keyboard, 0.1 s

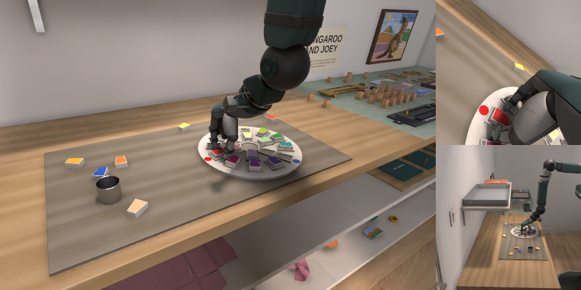R 17 286 505, -11 99 -4, -49 -2 87, 17, tips 15 25 124, 15 69 126, 7 43 73. Base. Camera 318, 2 48 88, 100 -4 0

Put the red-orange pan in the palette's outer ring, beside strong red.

> r3
